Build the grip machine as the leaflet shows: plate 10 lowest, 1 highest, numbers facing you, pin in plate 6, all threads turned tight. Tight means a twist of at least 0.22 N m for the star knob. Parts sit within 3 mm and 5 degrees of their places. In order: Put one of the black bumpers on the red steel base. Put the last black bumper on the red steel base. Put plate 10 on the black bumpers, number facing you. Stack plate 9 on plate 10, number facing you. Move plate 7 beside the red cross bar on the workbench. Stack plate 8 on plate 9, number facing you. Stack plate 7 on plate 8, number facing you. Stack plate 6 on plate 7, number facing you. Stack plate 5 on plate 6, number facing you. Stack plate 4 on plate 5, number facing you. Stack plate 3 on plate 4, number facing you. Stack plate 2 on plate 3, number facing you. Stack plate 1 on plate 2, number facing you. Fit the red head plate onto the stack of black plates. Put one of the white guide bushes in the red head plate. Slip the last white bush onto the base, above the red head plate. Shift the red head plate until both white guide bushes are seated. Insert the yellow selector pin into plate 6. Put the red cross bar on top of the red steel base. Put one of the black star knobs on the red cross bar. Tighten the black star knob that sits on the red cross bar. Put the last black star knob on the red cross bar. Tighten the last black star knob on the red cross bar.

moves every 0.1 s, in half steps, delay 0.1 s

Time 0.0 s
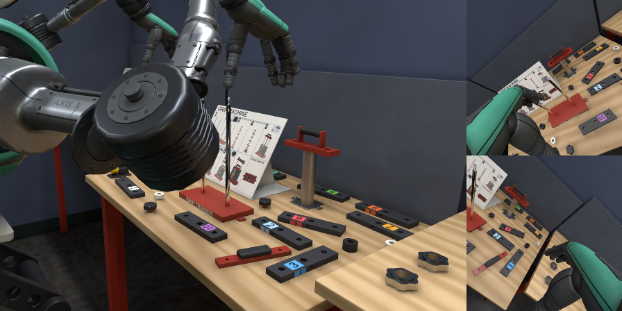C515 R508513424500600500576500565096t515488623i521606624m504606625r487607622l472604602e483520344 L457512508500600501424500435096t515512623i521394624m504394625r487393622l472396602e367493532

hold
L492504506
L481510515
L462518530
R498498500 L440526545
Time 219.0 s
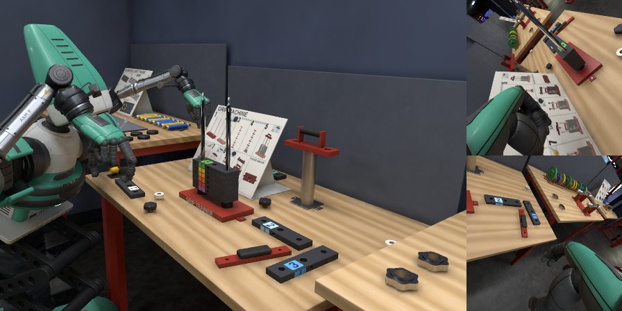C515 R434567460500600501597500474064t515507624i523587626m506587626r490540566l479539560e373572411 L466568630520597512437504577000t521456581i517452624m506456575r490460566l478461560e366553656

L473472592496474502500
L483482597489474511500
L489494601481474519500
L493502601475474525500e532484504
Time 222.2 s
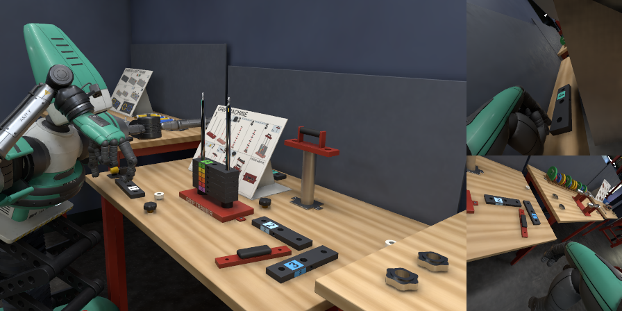C515 R434567460500600500597500474064t515507624i523587626m506587626r490540566l479539560e373572411 L520607662538585465433552553000t521456581i517452624m506456575r490460566l478461560e417580653

hold
hold
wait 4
L498498502
hold
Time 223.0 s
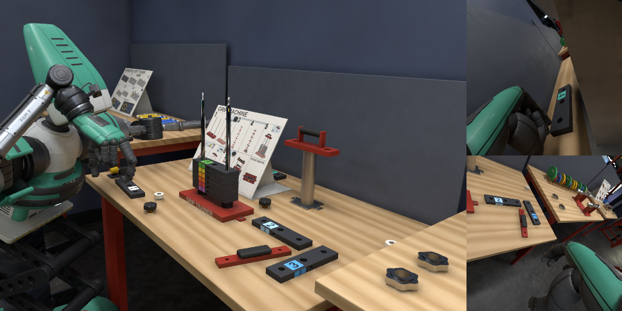C515 R434567460500600500597500474064t515507624i523587626m506587626r490540566l479539560e373572411 L521607662539585465433552553000t521456581i517452624m506456575r490460566l478461560e417580652

hold
hold
L504502494
L509506487
L517512479
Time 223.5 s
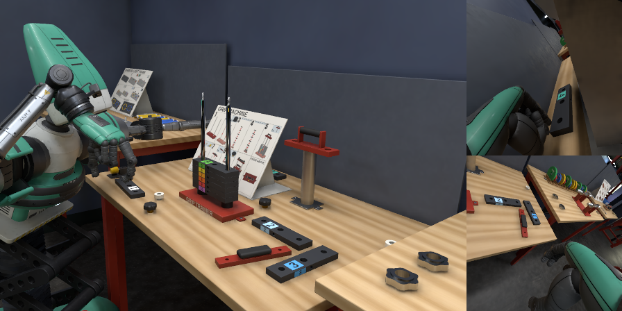C515 R434567460500600500597500474064t515507624i523587626m506587626r490540566l479539560e373572411 L522608661539585465434552553000t521456581i517452624m506456575r490460566l478461560e417580652

L521516473
L521518473
L515518479
L509518487
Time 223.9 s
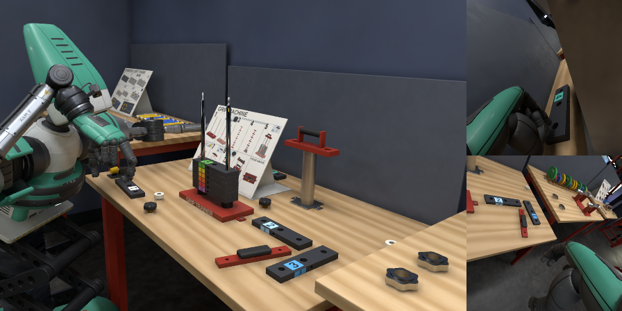C515 R434567460500600500597500474064t515507624i523587626m506587626r490540566l479539560e373572411 L526612656538585465433552553000t521456581i517452624m506456575r490460566l478461560e419582651

L504518494
L500518500
L498518500500500502500
L500512500
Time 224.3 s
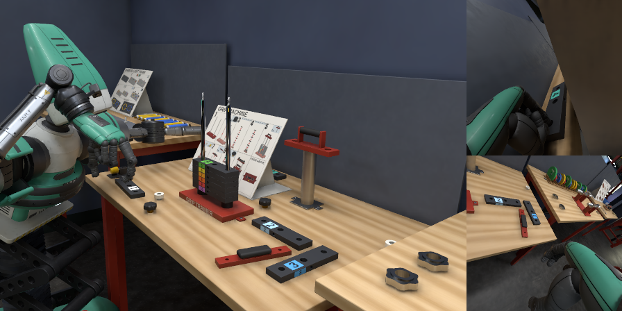C515 R434567460500600500597500474064t515507624i523587626m506587626r490540566l479539560e373572411 L526616655538585465433552553000t521456581i517452624m506456575r490460566l478461560e420583650

L500508500i500499500
hold
Li500498501
Li499497501
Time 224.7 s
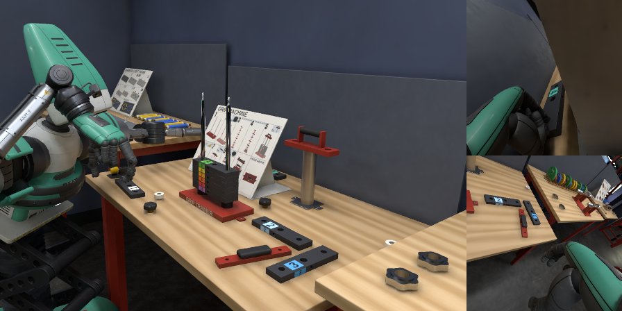C515 R434567460500600500597500474064t515507624i523587626m506587626r490540566l479539560e373572411 L526617655538586465433552553000t521456581i517450625m506456575r490460566l478461560e420584650

hold
L498500500i500503499
L498502502i500501500
L494502506i500501500
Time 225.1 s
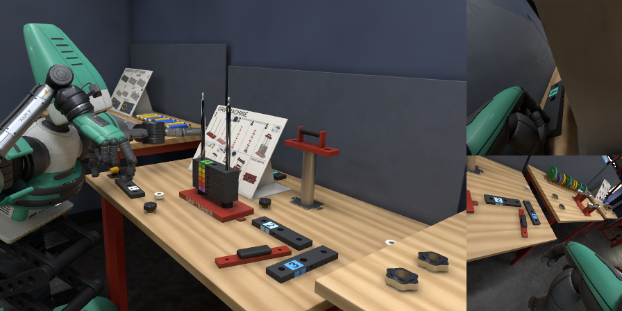C515 R434567460500600500597500474064t515507624i523587626m506587626r490540566l479539560e373572411 L526617655538586465433552553000t521456581i517451625m506456575r490460566l478461560e420584650

L489500517504500502500
L481500525508498504500i500503499
L476500537512494507500
R498498502 L470500546517490511500i501506498
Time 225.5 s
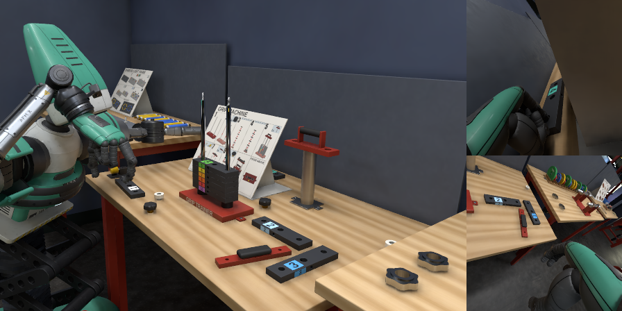C515 R434567460500600501597500474064t515507624i523587626m506587626r490540566l479539560e373572411 L523617659536588469431547555000t521456581i516447626m506456575r490460566l478461560e418582652

L467498550519488513500
L467500550519488513500i501506498
L469500548517488511500i501503499
L469500548517486509500
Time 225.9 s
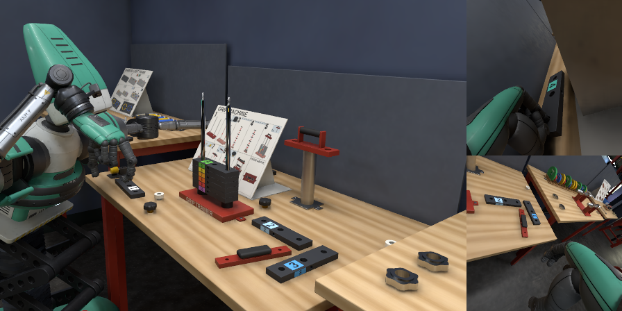C515 R434567460500600501597500474064t515507624i523587626m506587626r490540566l479539560e373572411 L517618670530594484423534553000t521456581i518453624m506456575r490460566l478461560e411577655

L467500548515484509500i500502499
L467500550515484509500
L467500550514482507500i500501499
L469500548514480507500i500501500
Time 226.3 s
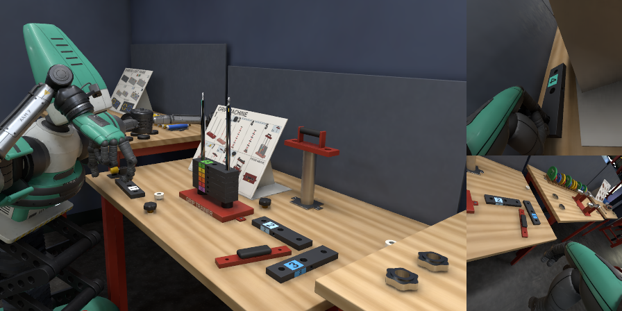C515 R434567460500600501597500474064t515507624i523587626m506587626r490540566l479539560e373572411 L510618680526597497415524547000t521456580i518454624m506456575r490460566l478461560e405571658

L468500546512476505500
L468500542512474505500
L468500540512472505500i500501499
L470500538510470503500i500502499
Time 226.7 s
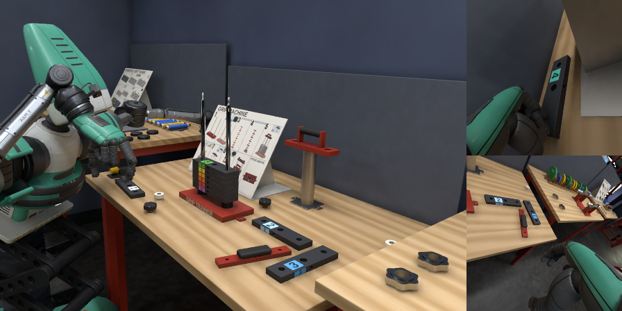C515 R434567460500600501597500474064t515507624i523587626m506587626r490540566l479539560e373572411 L504618689521597510407516532000t521456580i517452625m506456575r490460566l478461560e397564659

L472498538510468503500i500503499
L470498536510468503500
L468500536508470506500
L466500536508472506500i500503499
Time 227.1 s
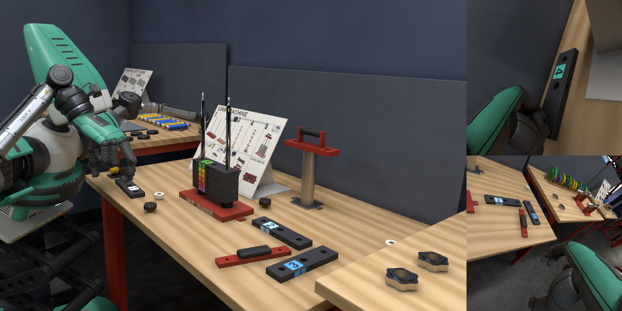C515 R434567460500600500597500474064t515507624i523587626m506587626r490540566l479539560e373572411 L497619697514597521401512511000t521456580i517452625m506456575r490460566l478461560e393555658

L462500536506474506500
L458502532504480508500
L451502527502488508500
L447504517498494508500
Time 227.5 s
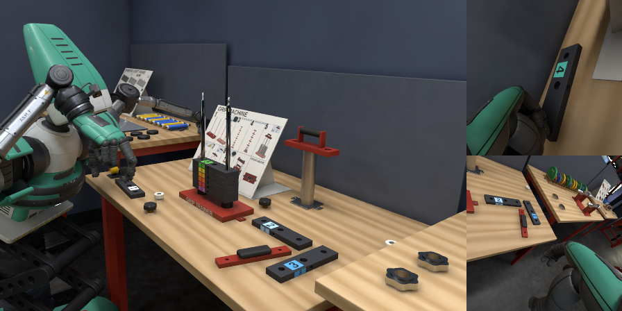C515 R434567460500600500597500474064t515507624i523587626m506587626r490540566l479539560e373572411 L489619704506596526400507496000t521456580i517452624m506456575r490460566l478461560e391548656

L444502505495500510500i500502499
L447502491491504513500
L449502479489506513500
L452502471487506511500
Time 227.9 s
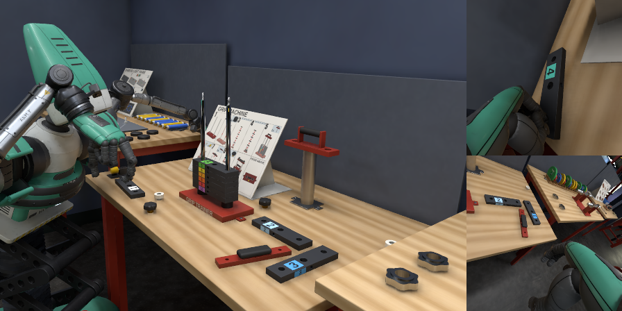C515 R434567460500600500597500474064t515507624i523587626m506587626r490540566l479539560e373572411 L478619703499598520400500497000t521456580i517454624m506456575r490460566l478461560e384546656

L456502464485508511500i500499500
L458502462482508509500
L460502460484510509500
L462502458484510507500
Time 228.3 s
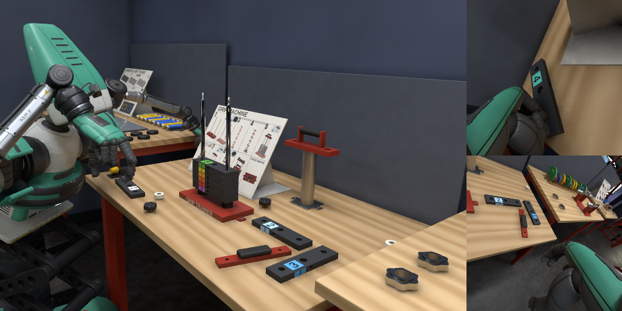C515 R434567460500600501597500474064t515507624i523587626m506587626r490540566l479539560e373572411 L468619695494599510400494504000t521456580i517454624m506456575r490460566l478461560e377544655

L462502456484512505500i500499500
L461502454486514505500
L463502454486518505500i500498501
L465502454486522503500
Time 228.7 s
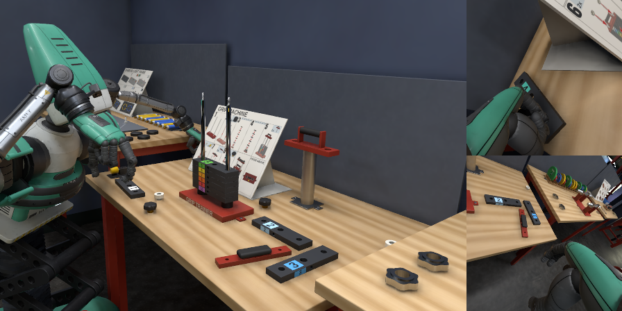C515 R434567460500600501597500474064t515507624i523587626m506587626r490540566l479539560e373572411 L460619686492600502401491514000t521456580i517453624m506456575r490460566l478461560e370544654

L466504456488526503500i499498500
L468504458488530503500
L470504460488532503500
L472502461488532503500i499498500
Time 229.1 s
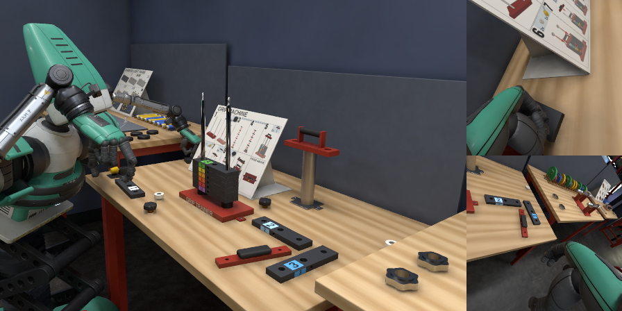C515 R434567460500600501597500474064t515507624i523587626m506587626r490540566l479539560e373572411 L454619677490599495406492534000t521456580i517453624m506456575r490460566l478461560e365548654

L472502461490532505500
L474502463490534505500
L476502465490534503500
L480502467492532502500
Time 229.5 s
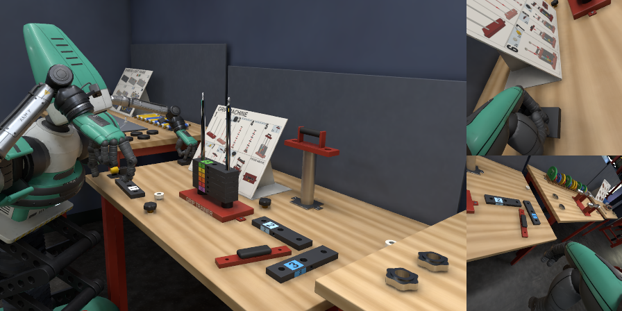C515 R434567460500600500597500474064t515507624i523587626m506587626r490540566l479539560e373572411 L448619669487599492417494556000t521456580i517453624m506456575r490460566l478461560e363550655

L482502471492528502500
L485502477494524502500
L489500487496516500500i499496501
L496500492498508500500
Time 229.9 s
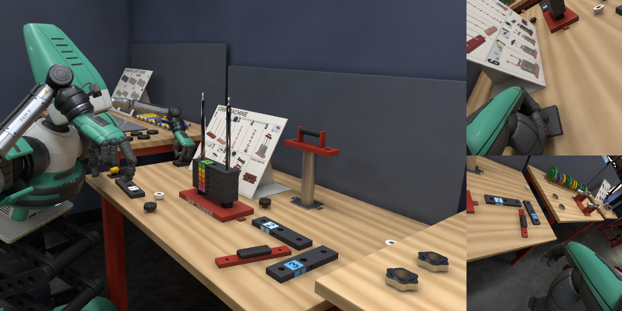C515 R434567460500600500597500474064t515507624i523587626m506587626r490540566l479539560e373572411 L445619665484598490428496569000t521456580i517453624m506456575r490460566l478461560e364552656

Li499495501
Li499494501
hold
Li499493502
L500500500i499493502
L502494500i498492502
L502486502
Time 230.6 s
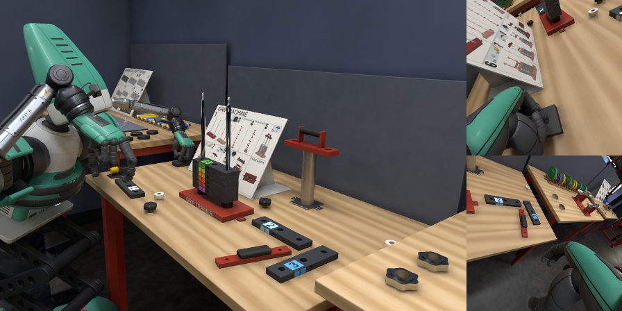C515 R434567460500600500597500474064t515507624i523587626m506587626r490540566l479539560e373572411 L444619664484598490429496570000t521456580i517452625m506456575r490460566l478461560e364552656

L504472504i499493501
L504460506i499494501e500504500
L504450504i500499500e496512502
L504448502i500502499
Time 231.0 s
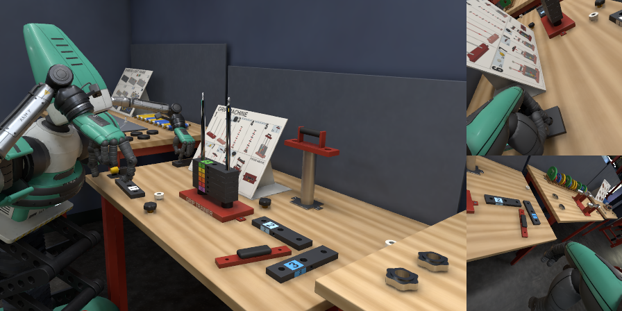C515 R434567460500600500597500474064t515507624i523587626m506587626r490540566l479539560e373572411 L445613665484598490429496570000t521456580i517449625m506456575r490460566l478461560e363553656

L502454502i500502499
L500468500i500499500
L500484500i500498501
Li500498501
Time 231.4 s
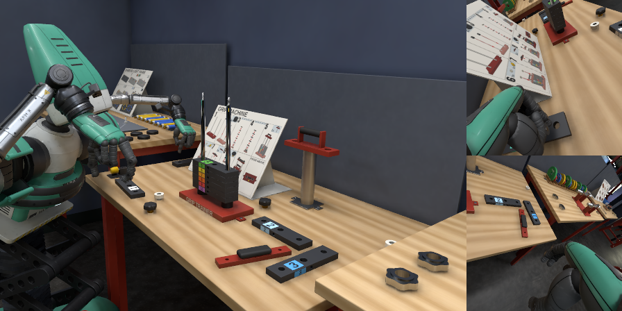C515 R434567460500600500597500474064t515507624i523587626m506587626r490540566l479539560e373572411 L445604665484598490429496570000t521456580i518454624m506456575r490460566l478461560e363552655

hold
hold
L500494500
L500490500
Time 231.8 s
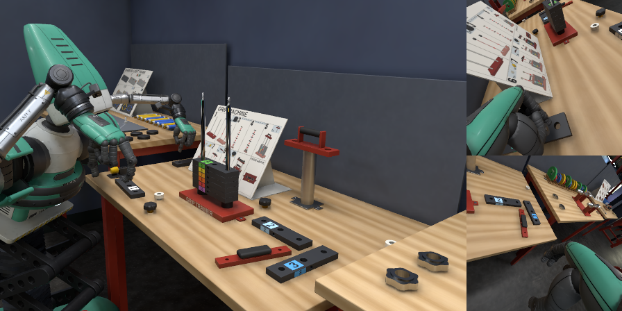C515 R434567460500600500597500474064t515507624i523587626m506587626r490540566l479539560e373572411 L445604665484598490429496570000t521456580i518452625m506456575r490460566l478461560e363552655

L500488500
L498488500
L498492500
L500496500
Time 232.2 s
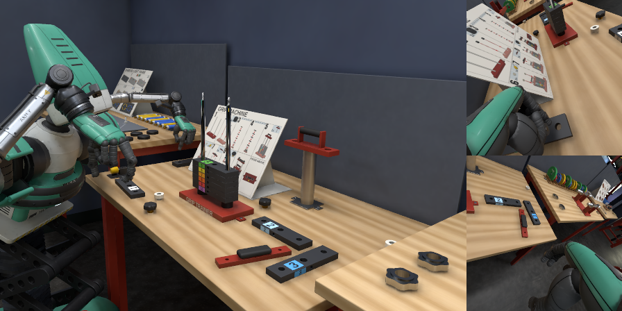C515 R434567460500600500597500474064t515507624i523587626m506587626r490540566l479539560e373572411 L445602665484598490429496570000t521456580i518452625m506456575r490460566l478461560e363552655

hold
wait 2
R498490500e504496504 L498492500e496502504
R496476500e504486506 L498480500e492498508
R494464502498500498500e496470508 L496466500498500498500e491486513
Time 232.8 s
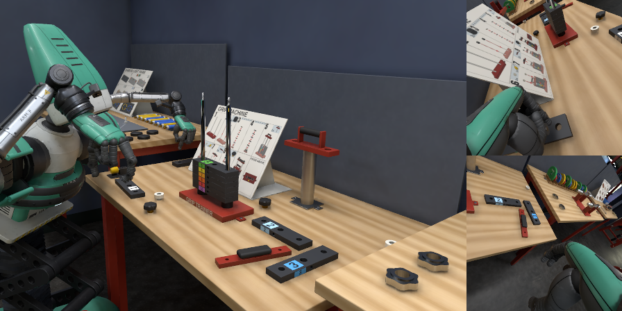C515 R434566460500600501597500474064t515507624i523587626m506587626r490540566l479539560e374571411 L445601665484598490429496570000t521456580i518452625m506456575r490460566l478461560e362552656

R494456502e492460508 L496456500e491474515
R496446502e493454510 L498448500e493466514
R498446500e493454510 L500446500e493464514
R500450500e488454509 L500450500e495460512
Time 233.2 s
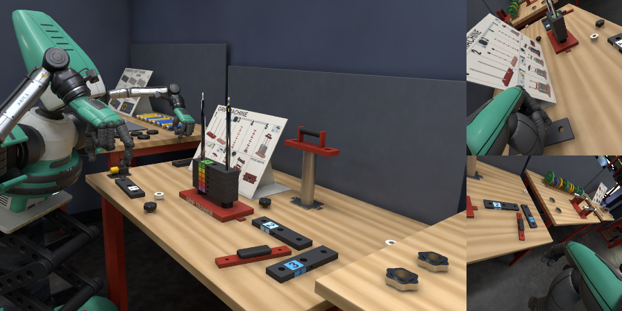C515 R433555460501600500597499474064t515507624i523587626m506587626r490540566l479539560e373562414 L445591665485598489428497570000t521456580i518452625m506456575r490460566l478461560e360545659

R500456500e486454507 L500454500e495458512
R500458500e484456507 L500458500e495458510
R500456498e484456507 L500456500e495458510
R500456500e484456507 L500456500e495458510
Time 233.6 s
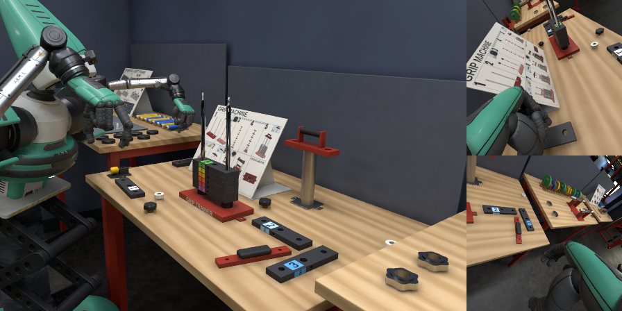C515 R433545460501600500597499474064t515507624i523587626m506587626r490540566l479539560e370552415 L445581665485598489429497570000t521456580i518452625m506456575r490460566l478461560e360537662

R500458500e484456507 L500456500e495456510
R500456500e486454507 L500456500e496452508
R502460500e488458507 L500460500e496456508
R502460500e490460509 L502458498e496458508
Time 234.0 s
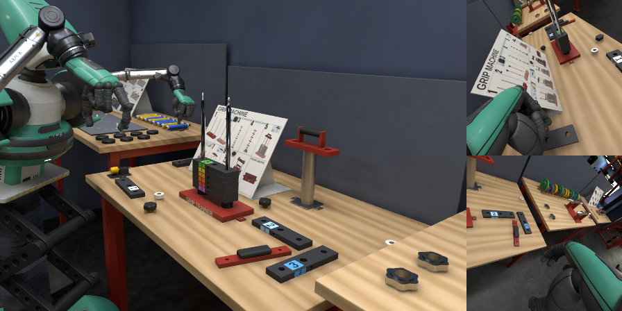C515 R433536460501600500597499474064t515507624i523587626m506587626r490540566l479539560e368543417 L445571666485598489428497570000t521456580i518452625m506456575r490460566l478461560e359527663

R502458500e488458509 L502456500e496454508
R500456500e488456509 L500456500e498452506
R500460500e490458509 L500458500e498454506
R502462498e492462508 L500460500e498456506
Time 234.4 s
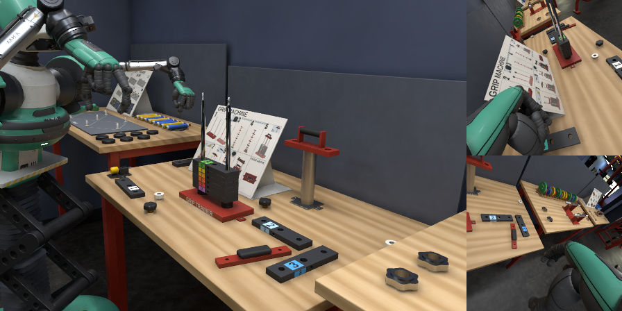C515 R433527460501600500597499474064t515507624i523587626m506587626r490540566l479539560e366534419 L445562665485598489429497570000t521456580i518452625m506456575r490460566l478461560e358518665

R502468498500500502500e492466508 L502466500e500456506
R502478500e492472506 L502476498502500502500e500460504
R502490500e496488506 L502486500e502474502
Re502502504 L500496500e502490502
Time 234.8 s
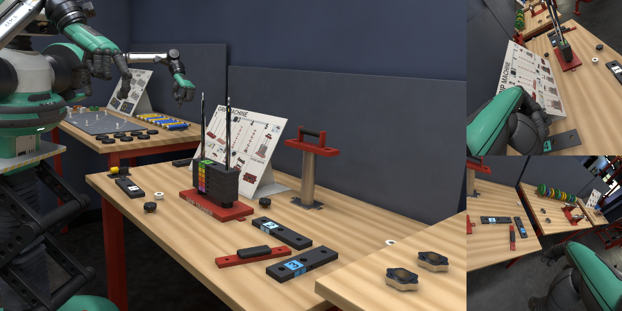C515 R434521460500600500597500474064t515507624i523587626m506587626r490540566l479539560e364528420 L445556665484598490429495570000t521456580i518452625m506456575r490460566l478461560e359510666

hold
hold
R500496500
hold
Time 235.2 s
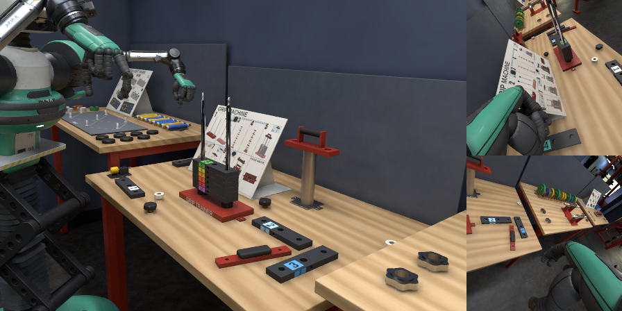C515 R434522460500600500597500474064t515507624i523587626m506587626r490540566l479539560e365529420 L445556665484598490429495570000t521456580i518452625m506456575r490460566l478461560e359510666

B500500504
B502498516
B506496532
B509495548
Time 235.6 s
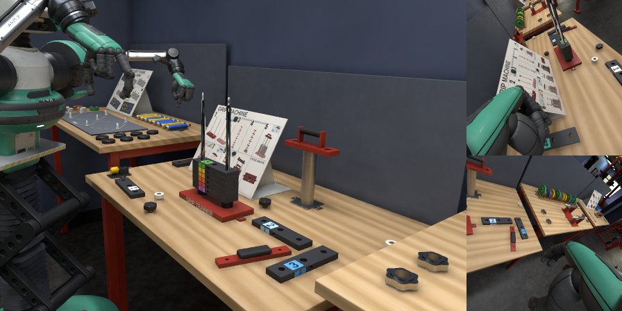C515 R437521463500600500597500477064t515507624i523587626m506587626r490540566l479539560e371529421 L442556668484598490426495568000t521456580i518452625m506456575r490460566l478461560e354510666

B510494560
B511493567
B511493569
B511493565
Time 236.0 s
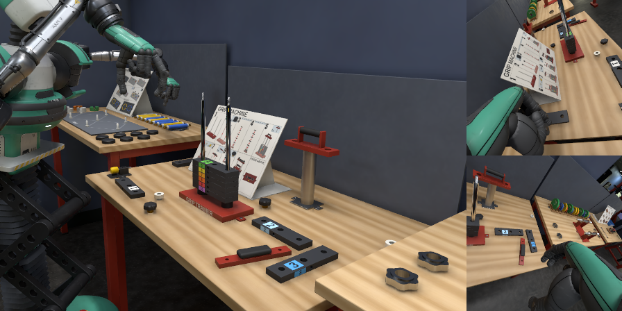C515 R453521478500600500600500495064t515507624i523587626m506587626r490540566l479539560e397529426 L422556681486598487416495554000t521456580i518452625m506456575r490460566l478461560e335510663

B509494556
B507495543
B505497527
hold
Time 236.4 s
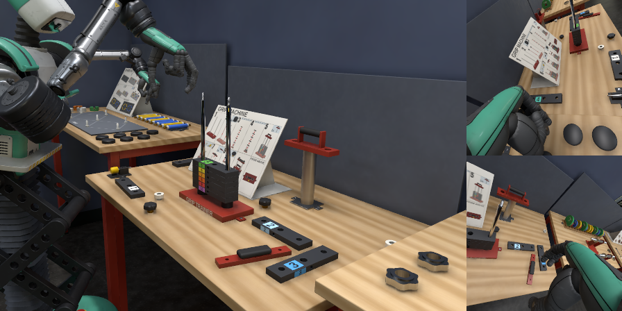C515 R465521492500600500600500510064t515507624i523587626m506587626r490540566l479539560e414529432 L404556689488598485409495541000t521456580i518452625m506456575r490460566l478461560e322510659

hold
hold
hold
Lt499500505i499494502m500500502
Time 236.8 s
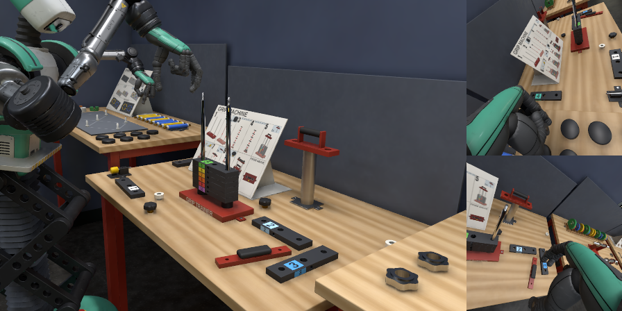C515 R465521494500600500599500510064t515507624i523587626m506587626r490540566l479539560e415529432 L402556689489598485408495540000t521456580i518452625m506456575r490460566l478461560e321510659

Lt498505524i499477504m499497517
Lt496527541i501457503m498481538
Lt495551535i503452498m499449545l501500500
Lt496547517i505469497m501447531
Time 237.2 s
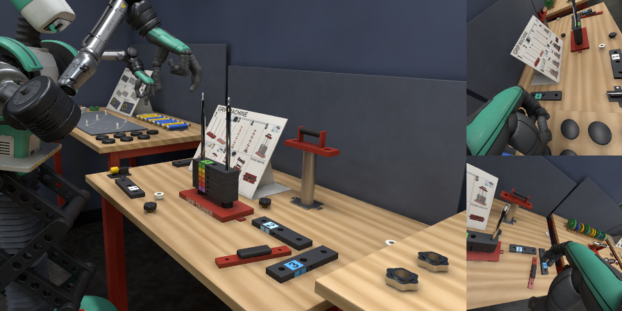C515 R465521493500600500599500510064t515507624i523587626m506587626r490540566l479539560e414529432 L403556689489598485408495540023t518471616i517420629m505446606r490460566l478461560e321510659

Lt498529501i506483496m502466510
Lt500512498i504493498m501481500
Lt500505499
hold
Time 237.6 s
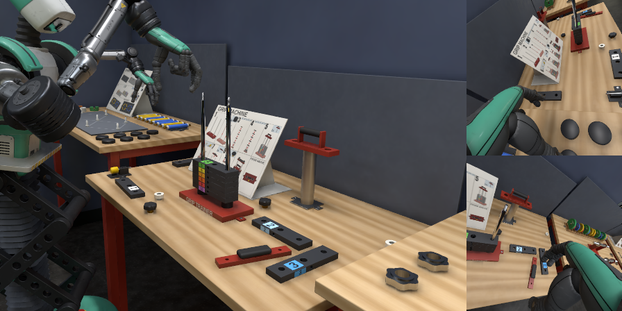C515 R465521493500600500599500510064t515507624i523587626m506587626r490540566l479539560e414529432 L403556689489598485408495540096t515511623i524395625m506397626r490460566l479461560e321510659

hold
L518500499t500496501i500507501m500504500
L540500498t500491501i500512501m500510500
L572504498500502500500t500486501i500514500m500512500
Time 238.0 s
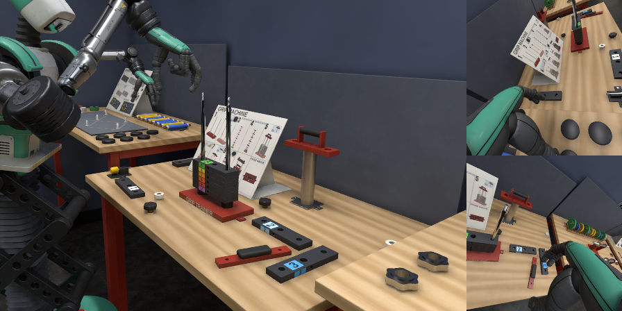C515 R465521493500600500599500510064t515507624i523587626m506587626r490540566l479539560e414529432 L405556689489598485408496540096t515510624i524400625m506396625r490460566l479461560e324510660

L596508497502506498500t500487500i500510500m500512500
L612518494504514496500t500495500m500505500
L614530492508524494500t500496500m500505500
L608550490510532491500t500495500i500501500m500501500
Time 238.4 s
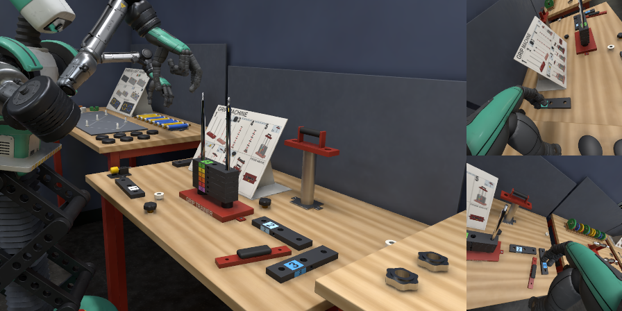C515 R465521493500600500599500510064t515507624i523587626m506587626r490540566l479539560e414529432 L425559688489599487411496546072t515497624i524412625m506409625r490460566l479461560e343516665

L598568489510536491500t500490500i500503500m500503500r500500499l500500499
L585582485510536491500t500499500i500501500m500501500r499500500l501500500
L575592482509532489500m500502500r499500500
L565600480507528490500i500499500
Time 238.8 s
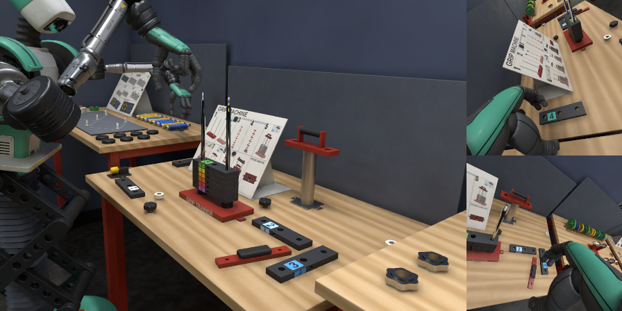C515 R465521493500600500599500510064t515507624i523587626m506587626r490540566l479539560e414529432 L445573686493600495425498566064t515491624i524414625m506411625r490460566l479461559e363524665

L557602477506526492500
L549602475506522494500r501500500
L539596476504518494500
L527574480504514494500
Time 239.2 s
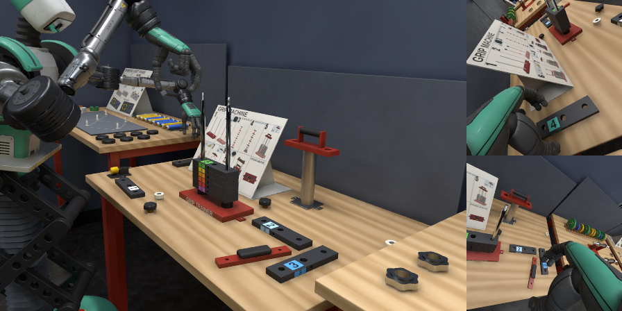C515 R465521493500600500599500510064t515507624i523587626m506587626r490540566l479539560e414529432 L457595681498600499438500578066t515493624i524413625m506412625r490460566l479461560e377534660

L517548485502508496500
L508522494502504498500
L502506498
hold
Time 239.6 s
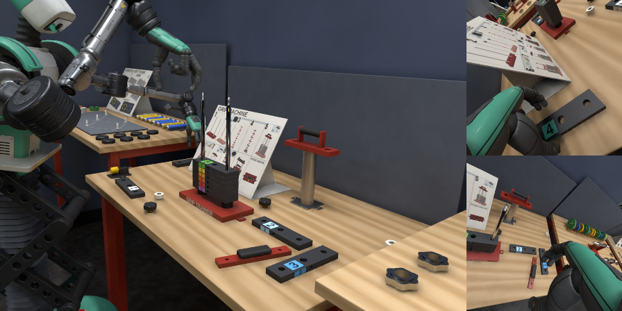C515 R465521493500600500599500510064t515507624i523587626m506587626r490540566l479539560e414529432 L460604678500600500442500582066t515493624i524413625m506412625r490460566l479461560e381537657

hold
L500510496e500496502
L499522488t500497500i500502500m500503500
L497536484t500495500i500505500m500505500
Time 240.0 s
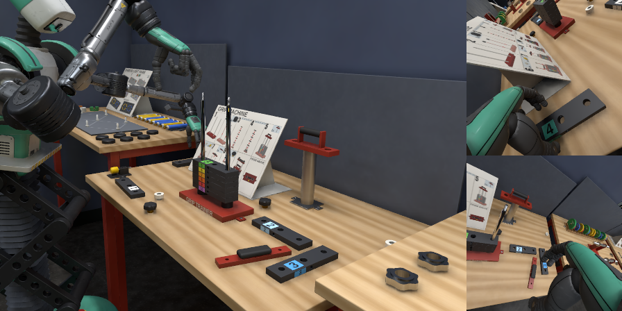C515 R465521493500600500599500510064t515507624i523587626m506587626r490540566l479539560e415529432 L460605678500600500442500582066t515493624i524413625m506412625r490460566l479461560e381537658

L495546482t500495500m500505500
L495546484t500495500i500505500m500505500
L495538490t500496500i500505500m501505500
L498526496t500496500i500505500m501505500
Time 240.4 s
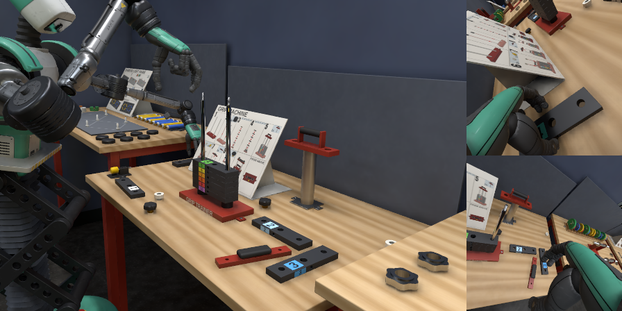C515 R465521493500600500599500510064t515507624i523587626m506587626r490540566l479539560e415529432 L459614674500600500442500582053t515487624i524419625m506419626r490460566l479461560e381540657

L498518498t500496500i500501500m500505500
Lt500496500i500499500m500501500
Lt500495499i500503499m500503499
Lt501482497i499511499m500510497r500500498l500500498
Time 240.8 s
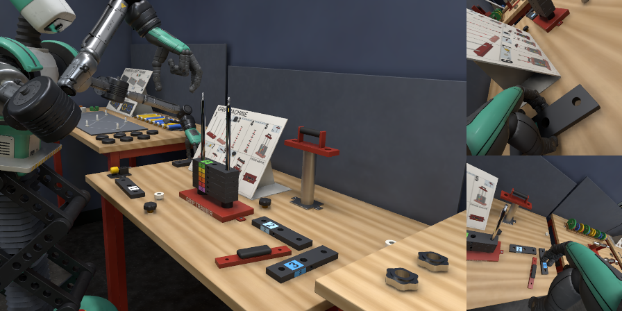C515 R465521493500600500599500510064t515507624i523587626m506587626r490540566l479539560e415529432 L459617674500600500442500582048t515484624i524421625m506421626r490460566l479461560e381541656

Lt502470492i499517497m499517495r500500497l500500497
Lt503467491i499518497m499518495
Lt503466489i498519496m499519494r500500497l501500497
L500498502502498502500i498519496r500500497
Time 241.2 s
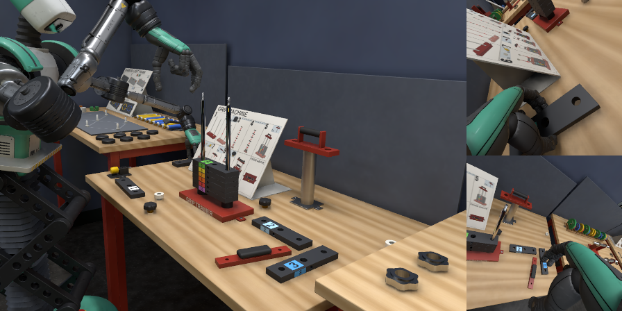C515 R465521493500600500599500510064t515507624i523587626m506587626r490540566l479539560e415529432 L459618674500600499442501582044t515482624i524423625m506423625r491460563l479461557e381542656

Ll501499498
Lr499500497l500500498
hold
Lr500499497l500500498
hold
